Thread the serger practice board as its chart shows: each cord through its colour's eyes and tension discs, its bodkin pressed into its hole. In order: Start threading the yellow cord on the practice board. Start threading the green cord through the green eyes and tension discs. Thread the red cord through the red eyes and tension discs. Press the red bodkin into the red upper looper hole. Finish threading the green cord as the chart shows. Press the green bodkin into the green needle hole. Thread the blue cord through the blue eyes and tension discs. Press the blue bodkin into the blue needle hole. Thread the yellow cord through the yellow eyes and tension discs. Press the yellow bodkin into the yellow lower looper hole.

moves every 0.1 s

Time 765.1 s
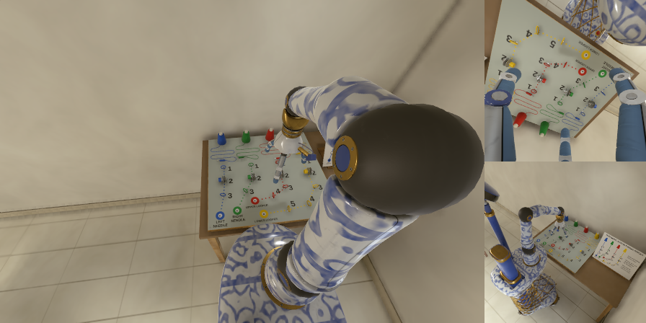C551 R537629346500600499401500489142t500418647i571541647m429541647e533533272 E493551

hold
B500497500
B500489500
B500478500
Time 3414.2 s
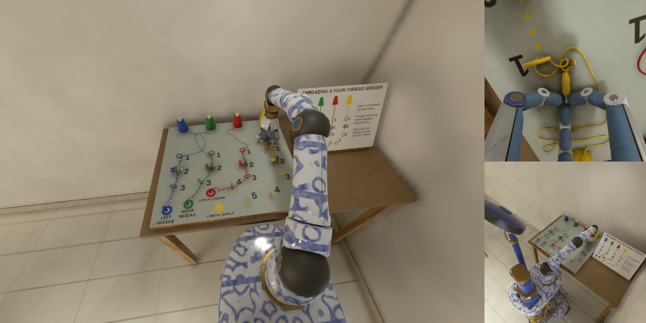C551 R533664411499600493421504562013t500486633i513507633m488507632e545580338 E494551

R499500500500497500500m499501502
hold
Rm499501501
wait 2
R499500501
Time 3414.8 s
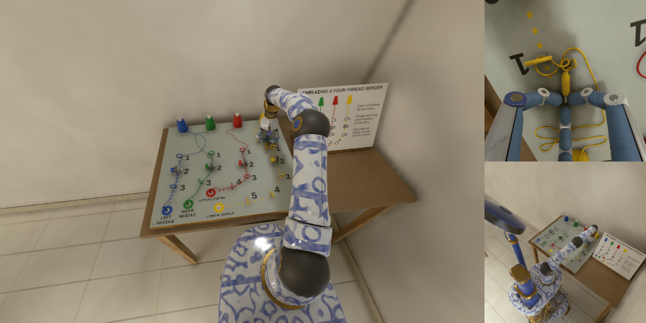C551 R533664411499600493420503559013t500486633i513507633m488507633e545580338 E494551

hold
Rm498501501
hold
hold
hold
R501501500
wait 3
Rt500505500i495498500m503498501
Rm504497500
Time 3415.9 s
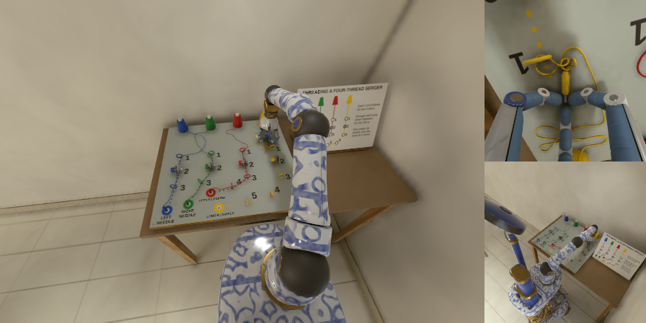C551 R533664412499600493420503559012t500486633i512507633m488508632e545581338 E494551

Rt500505500
Rt500505500i495497500m504497500
R500500500t500499500i501500500m504498501
Rt500498500i501500500m504498501
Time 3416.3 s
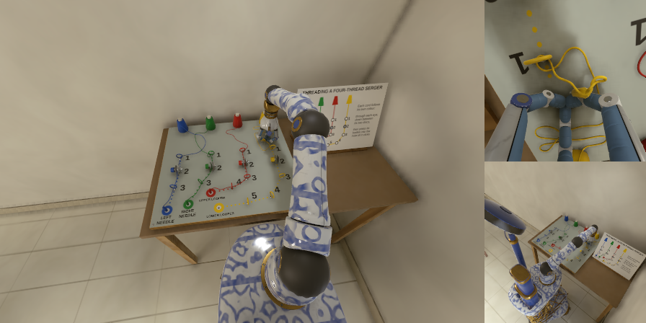C551 R533664412499600493420503560001t500492633i507504633m493504633e545581338 E494551

Rt500501499i499499499m501500499
Rt500505498i495497497m502499497
hold
hold
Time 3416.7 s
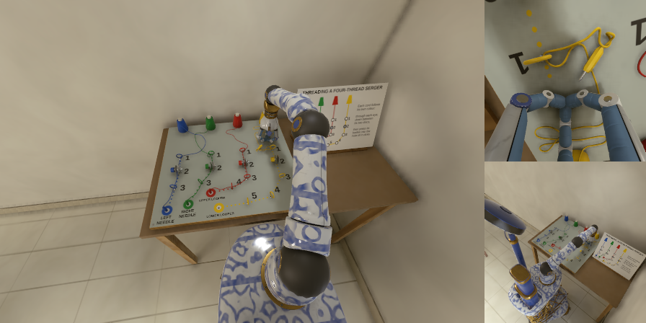C551 R533664412499600493420504560000t500492632i507504632m494504632e545581338 E494551

hold
hold
hold
R500497500
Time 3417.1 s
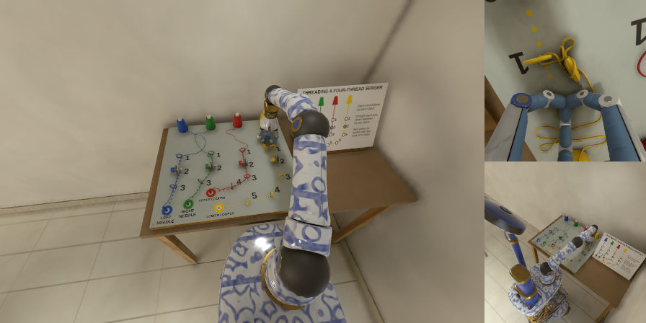C551 R533664412499600493420504560000t500493632i507504632m494504632e545581338 E494551

R500495500
R500494500
R500495500
R500495500t500502499i497498498m502499499
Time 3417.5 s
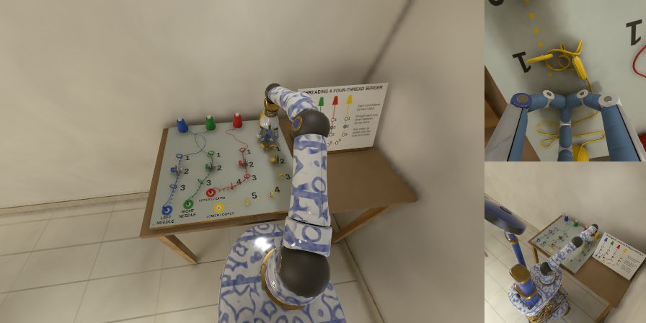C551 R533662412499600493420503560000t500493632i507504632m494504632e545580338 E494551

R500495500
R500496500
hold
hold
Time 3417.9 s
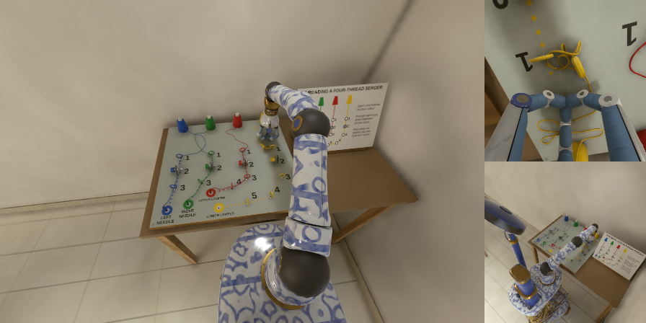C551 R533661412499600493420504560000t500493632i507504633m494504632e545580338 E494551

hold
hold
R498496493496504498500t500501499i498499498m501499499
R496492487493509495500t500497500i502501500m497501500
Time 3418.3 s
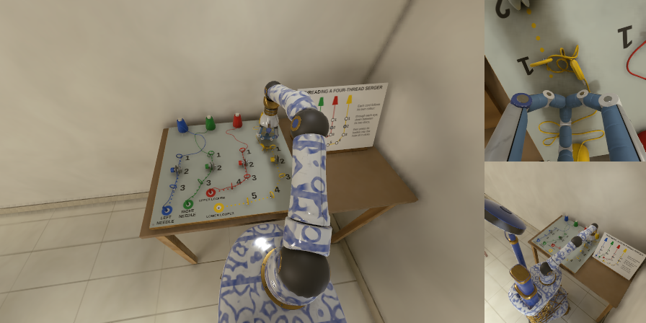C551 R532659410501599490423507563000t500492632i507504632m493504632e544580338 E494551

R495491484491511493500t500492500i506503500m493503500
R495493482490512492500t500497500i502501500m497501500
R495495482489513490500t500494500i506503500m494503501
R495496482489512490500t500494500i505503500m495503501
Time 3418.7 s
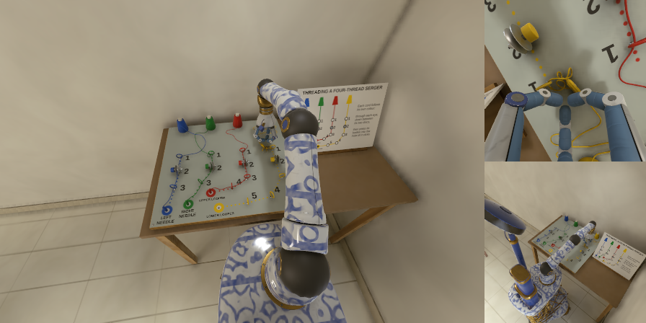C551 R530656402511596474438527574012t500486632i512507632m488507632e538580339 E494551

R495497481490512490500
R495497481491512489500t500497500
R494497482491511488500
R495497483491510489500
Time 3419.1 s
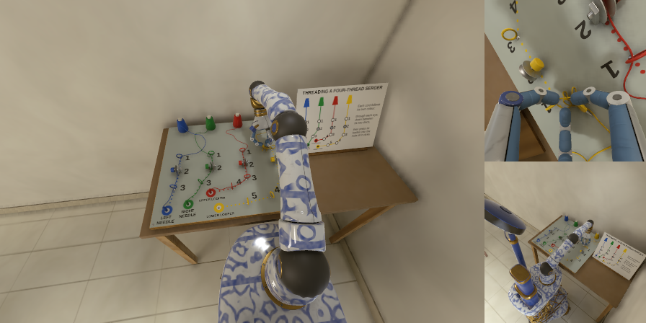C551 R528655393520589459457545578020t500481632i516509632m484509633e532583340 E494551

R497498490495507494500
R499500496498502498500
R500500499
R500500500
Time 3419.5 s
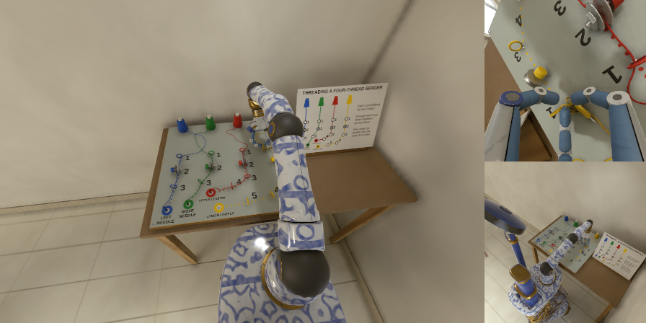C551 R528654392522587456462549578021t500481632i516509632m484509633e530585341 E494551

hold
hold
hold
hold
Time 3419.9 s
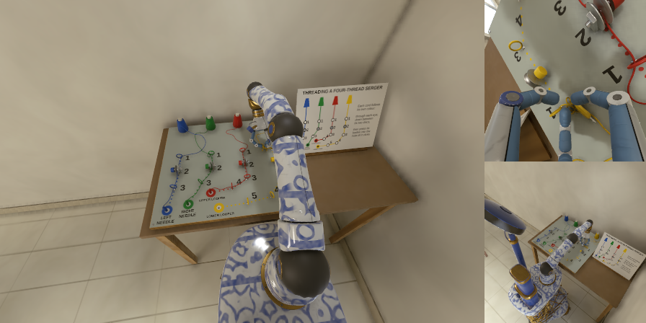C551 R528654392522587456462549578021t500481632i516509632m484509633e530585341 E494551

R501503506499504500500
R501506511498507499500
R501510513498505499500
R501511511
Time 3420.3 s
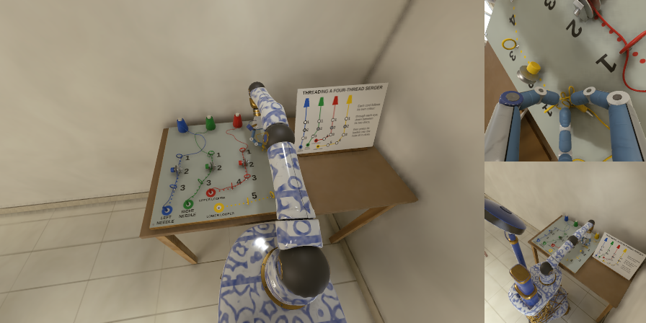C551 R528657396519586452467551579021t500481632i516509632m484509633e528597345 E494551

R502510507500501500500
R501508503
hold
hold
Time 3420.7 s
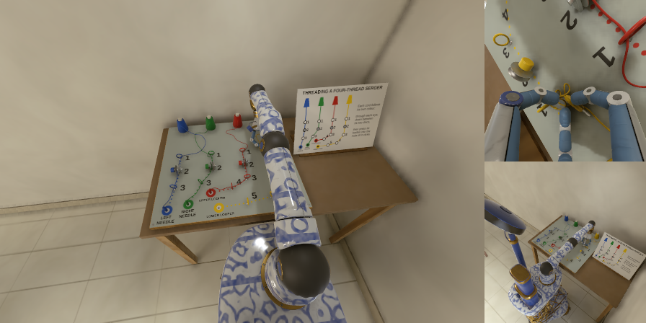C551 R528660397519586452468551580021t500481632i516509632m484509633e526607346 E494551

hold
Rt500503500i498499500m503498500
Rt500505500i496498500m505497500
Rt500505500
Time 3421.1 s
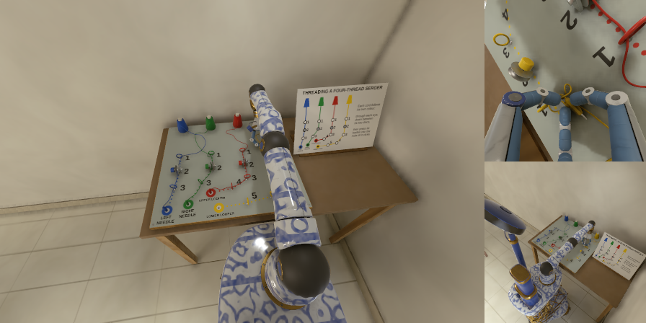C551 R528660397519586452468551580014t500485632i513508633m487507633e526607346 E494551

Rt500500499i499500500m501500499
Rt500501499i498499499m503499498
Rt500501499m503499498
Ri498498499
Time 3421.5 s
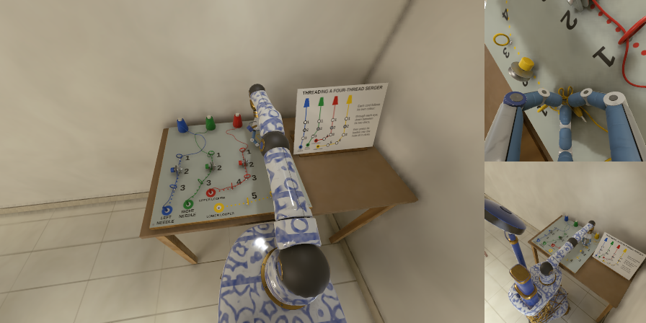C551 R528660397519586453468551580010t500486631i511507632m490506631e526606346 E494551

hold
Rt500499501i500500501m499500501
Rt500501500i499500499m501499500
Rt500501501i500500501m499500501
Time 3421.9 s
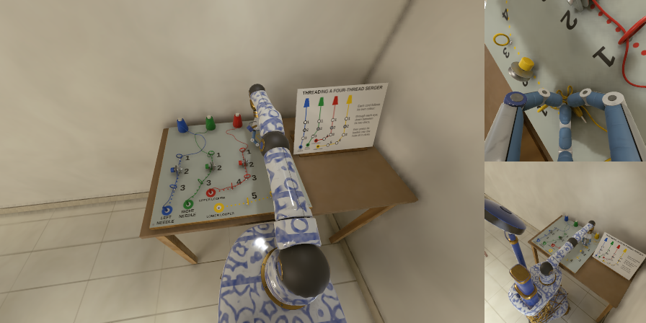C551 R528660397519586453468551580008t500487632i511506632m491505632e526606346 E494551

Rt500501500i498499499m501499500
hold
Rt500501501i500500501m499501501
hold
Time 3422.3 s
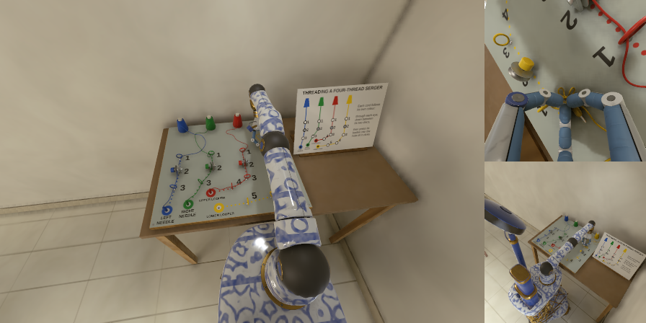C551 R528660397519586453468551580007t500488633i510506632m491505632e526606346 E494551

hold
hold
hold
hold
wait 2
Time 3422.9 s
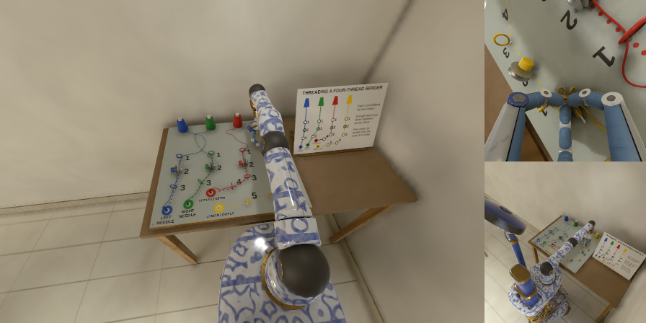C551 R528660397519586453468551580007t500488633i510506633m490506632e526606346 E494551

R500499502503500501500t500495500i504503500m495503500
R500497501506500502500t500493500i506503500m494503500
R500496499507500503500i505503500
R499496499507500503500m497502500
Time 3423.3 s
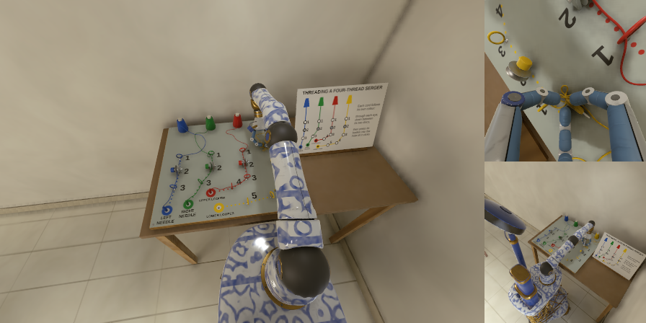C551 R528659398517589458467545583018t500482633i515508633m485508632e530594344 E494551

hold
R500498499502500501500
hold
hold
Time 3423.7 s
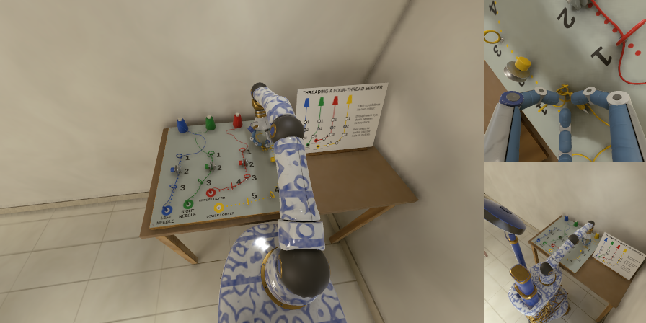C551 R528659397515591462466541585021t500482633i516509633m484509632e532588342 E494551

hold
hold
R500500500
hold
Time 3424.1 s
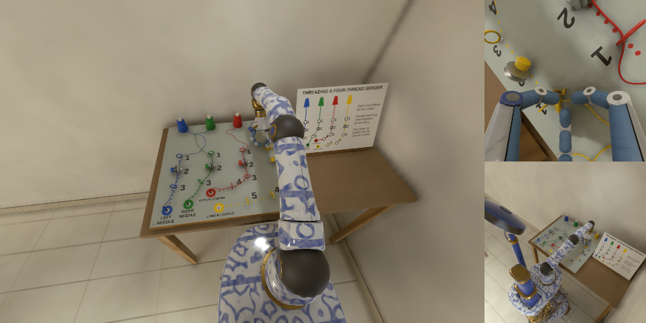C551 R528659397515591462466541585021t500482633i516509633m484509632e532588342 E494551

hold
hold
hold
hold
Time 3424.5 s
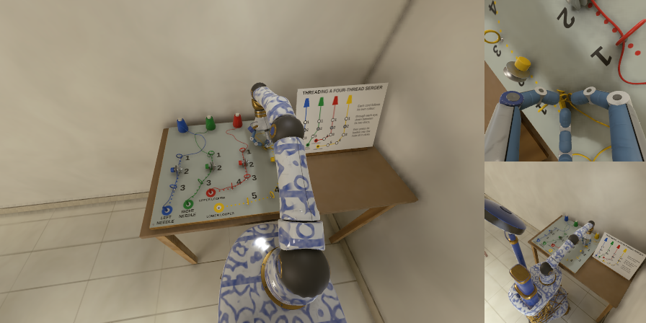C551 R528659397515591462466541585021t500482633i516509633m484509632e532588342 E494551

hold
hold
hold
hold
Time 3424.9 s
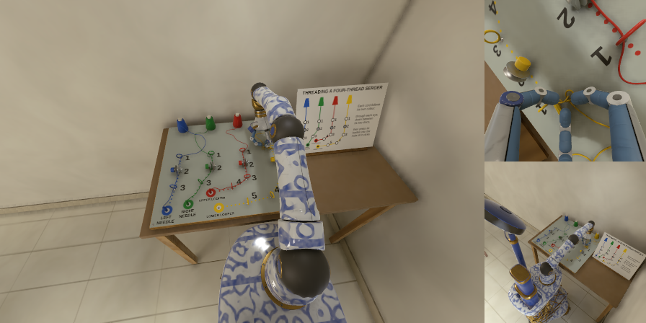C551 R528659397515591462466541585021t500482633i516509633m484509632e532588342 E494551

hold
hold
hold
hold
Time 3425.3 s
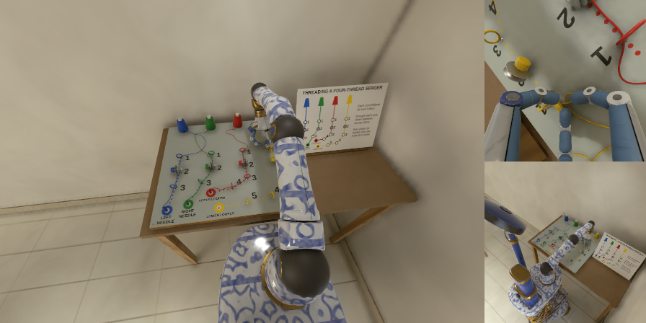C551 R528659397515591462466541585021t500482633i516509633m484509632e532588342 E494551

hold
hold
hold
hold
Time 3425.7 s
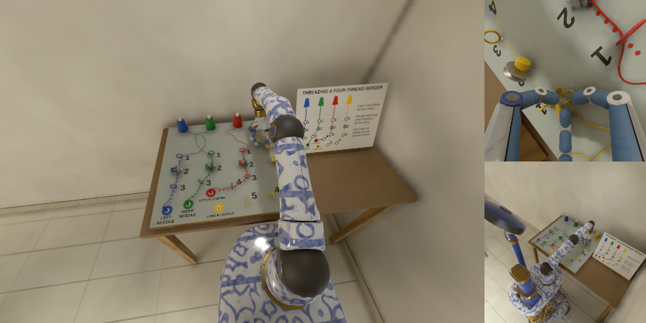C551 R528659397515591462466541585021t500482633i516509633m484509632e532588342 E494551

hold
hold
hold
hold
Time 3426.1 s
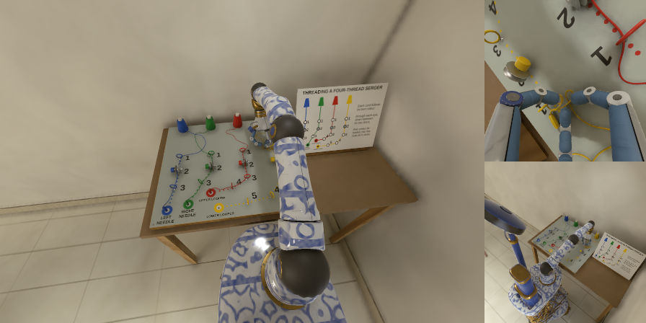C551 R528659397515591462466541585021t500482633i516509633m484509632e532588342 E494551

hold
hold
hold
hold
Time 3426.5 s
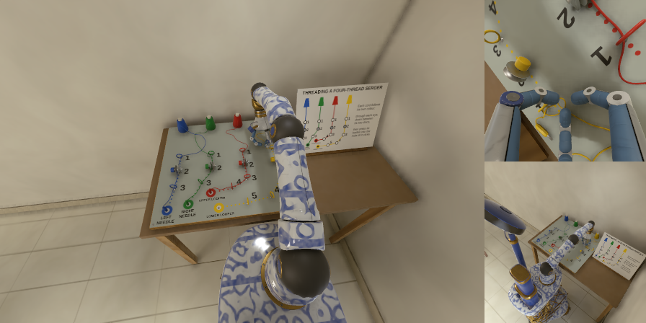C551 R528659397515591462466541585021t500482633i516509633m484509632e532588342 E494551

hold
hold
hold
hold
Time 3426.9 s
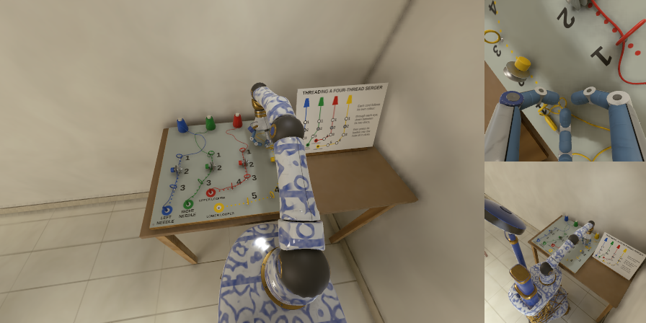C551 R528659397515591462466541585021t500482633i516509633m484509632e532588342 E494551

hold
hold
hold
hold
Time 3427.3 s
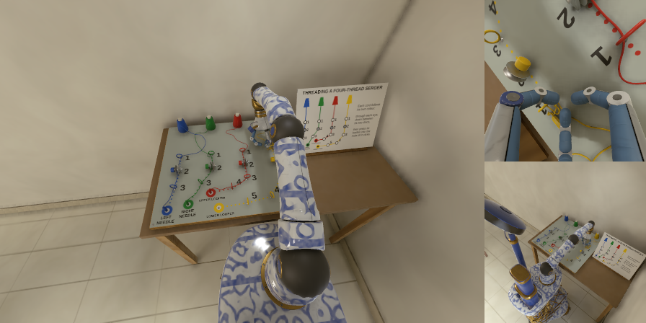C551 R528659397515591462466541585021t500482633i516509633m484509632e532588342 E494551

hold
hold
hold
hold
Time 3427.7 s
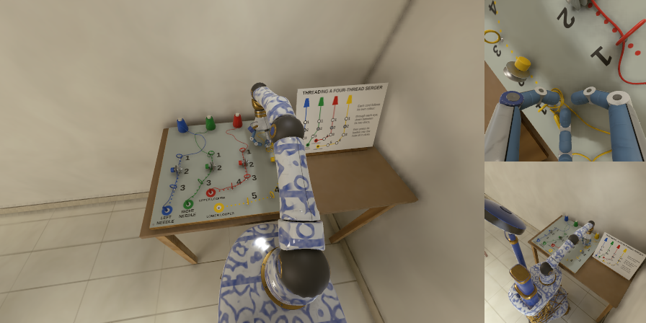C551 R528659397515591462466541585021t500482633i516509633m484509632e532588342 E494551

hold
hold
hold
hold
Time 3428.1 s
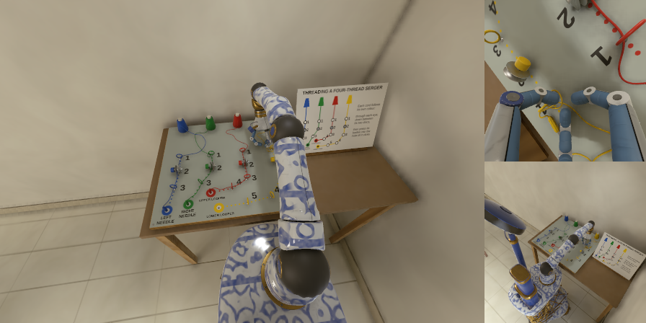C551 R528659397515591462466541585021t500482633i516509633m484509632e532588342 E494551

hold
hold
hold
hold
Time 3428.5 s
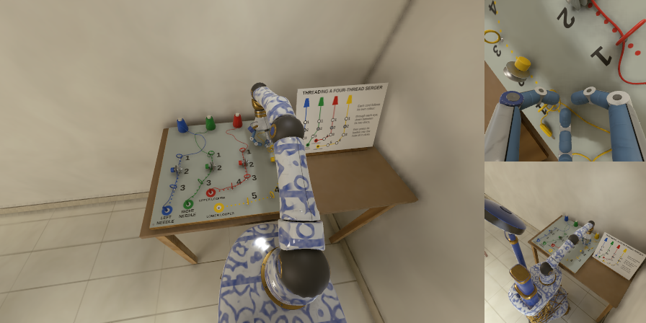C551 R528659397515591462466541585021t500482633i516509633m484509632e532588342 E494551

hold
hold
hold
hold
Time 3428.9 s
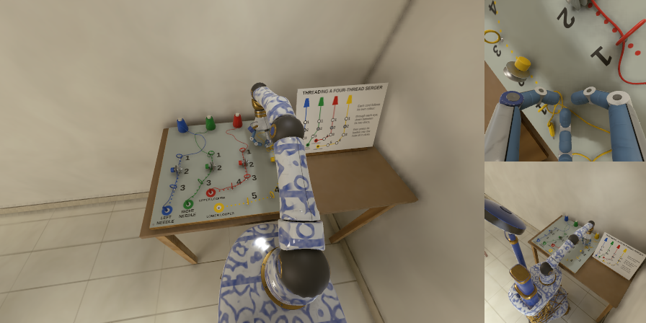C551 R528659397515591462466541585021t500482633i516509633m484509632e532588342 E494551

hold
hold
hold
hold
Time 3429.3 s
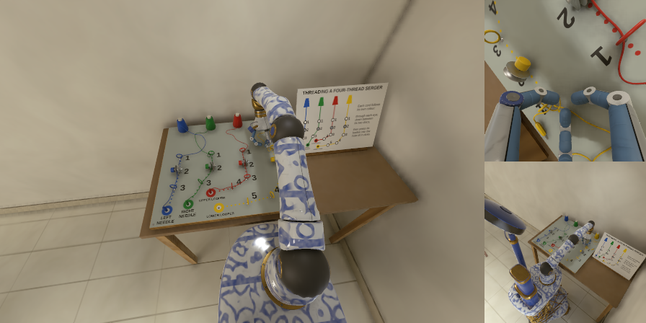C551 R528659397515591462466541585021t500482633i516509633m484509632e532588342 E494551

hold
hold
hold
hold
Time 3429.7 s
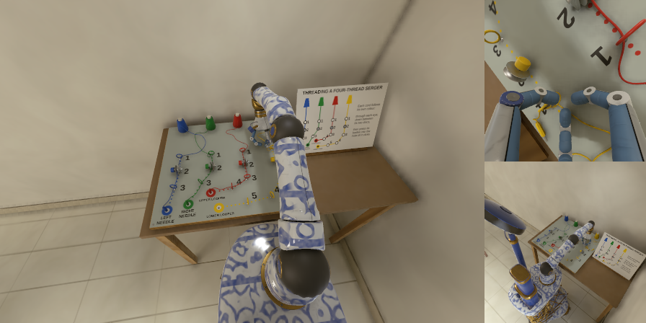C551 R528659397515591462466541585021t500482633i516509633m484509632e532588342 E494551

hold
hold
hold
R500491499505500502500t500502499i499499499
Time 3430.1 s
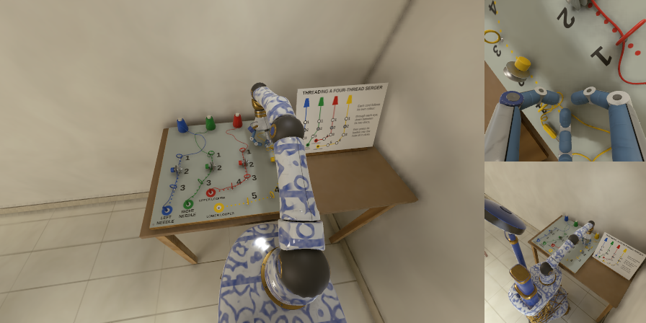C551 R528659397515591462466541585021t500482633i516509633m484509632e532588342 E494551

R500482499510500504500t500501500i499499500m501499501
R504480501513500505500t500501500m501499500
R509485506514500506500
R515490510515500506500
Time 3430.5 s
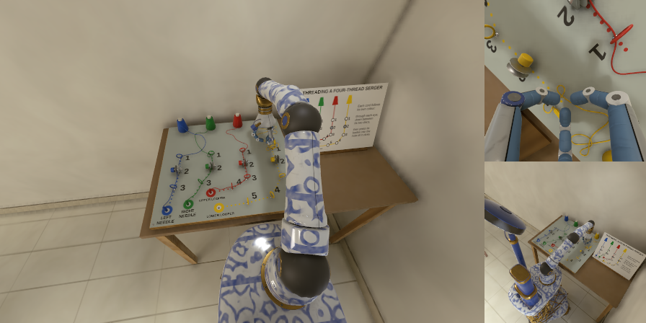C551 R530652399509597479464523590019t500483633i515508633m485509633e538572334 E494551

R519494513515500506500
R522499514513500506500
R524503513510500504500
R524505511506500502500
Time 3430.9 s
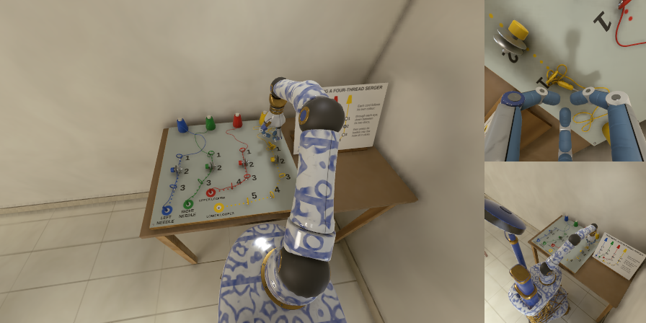C551 R539652405501600498463503593019t500483633i515508633m485509632e545566329 E494551

R522505508
R513504504
hold
R500500500
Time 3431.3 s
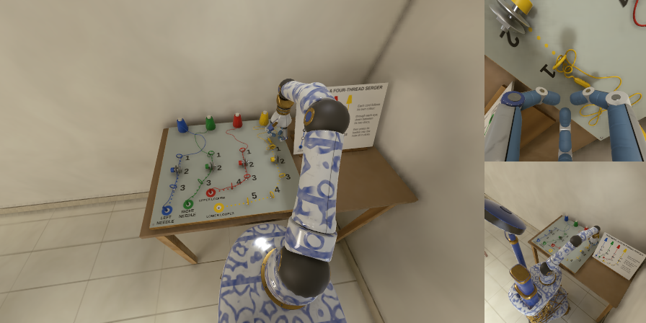C551 R545654407501600500462501593019t500483633i515508633m485509632e548567330 E494551

hold
hold
hold
hold
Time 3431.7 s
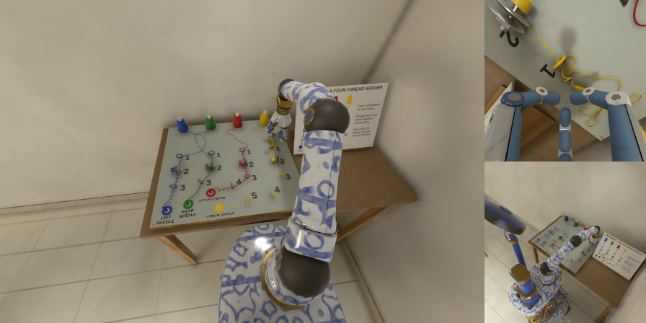C551 R545654407501600500463501593019t500483633i515508633m485509632e548567330 E494551

hold
hold
hold
R496503499500493500500
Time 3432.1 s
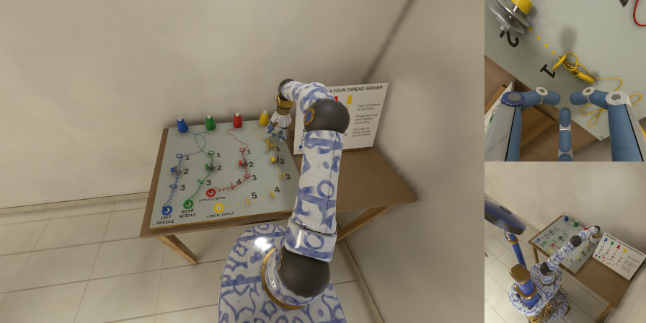C551 R545654407501600500463501593019t500483633i515508633m485509632e548567330 E494551

R493506499500486500500
R492507499500483500500
R492508498500483500500
R491508498500483500500
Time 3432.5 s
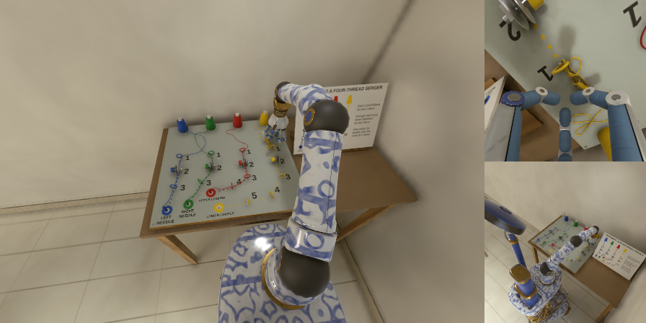C551 R541657407501600500442501581019t500483633i515508633m485509632e548568330 E494551

R492508498500483500500
R492508498500483500500
R492508499500484500500
R495510499500490500500
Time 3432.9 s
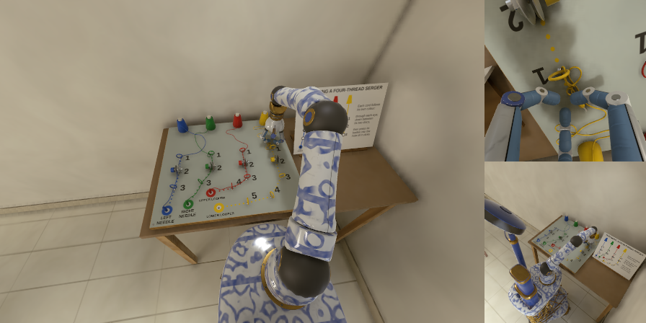C551 R538660406501600500423501564019t500483633i515508633m485509632e548569331 E494551

R498511499
R500507500
hold
hold
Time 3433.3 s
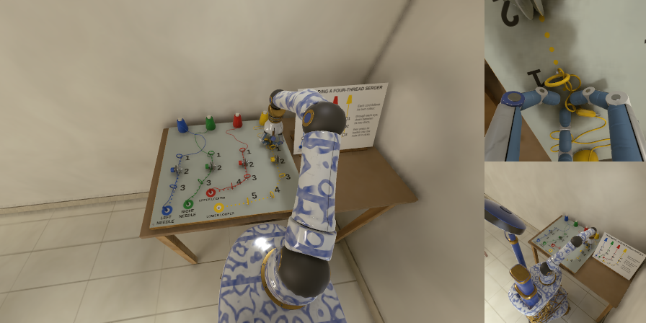C551 R537664406501600500421501562019t500483633i515508633m485509632e549570332 E494551

hold
hold
hold
hold
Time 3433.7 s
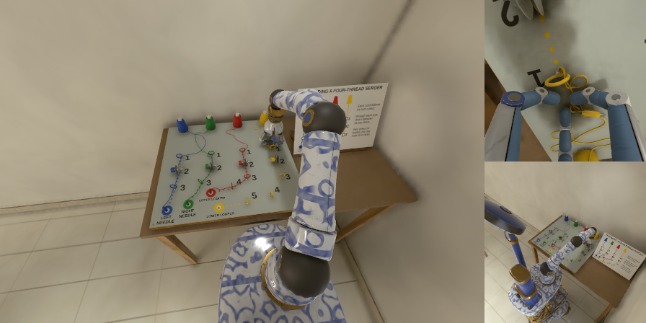C551 R537664406501600500421501562019t500483633i515508633m485509632e549570332 E494551

R500494500
R499489501
R493492506
R488498511
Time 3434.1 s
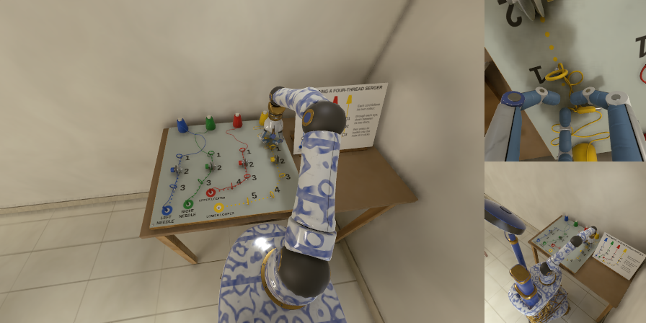C551 R536661407501600500421501562019t500483633i515508633m485509632e547570332 E494551

R491506508
R497510503
R500507500
hold
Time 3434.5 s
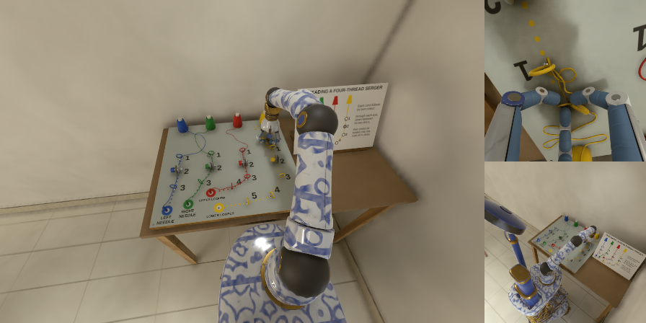C551 R534663409501600500421501562019t500483633i515508633m485509632e546573334 E494551

hold
hold
hold
R500500500
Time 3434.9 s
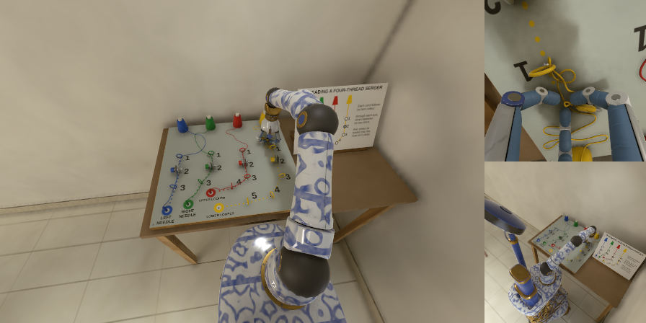C551 R534663409501600500421501562019t500483633i515508633m485509632e546573334 E494551

hold
hold
R500496500
R500490500
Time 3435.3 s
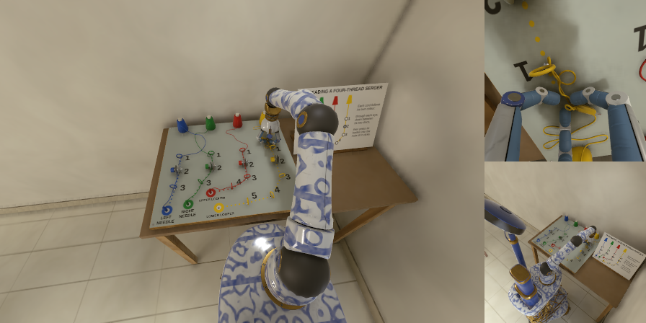C551 R534663409501600500421501562019t500483633i515508633m485509632e546573334 E494551

R494490504
R486496510
R487504510
R494510504
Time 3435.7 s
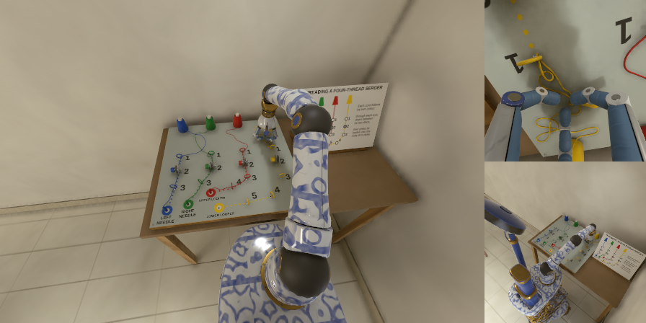C551 R530661412501600500421501562019t500483633i515508633m485509632e543575336 E494551

R499509500
hold
hold
hold
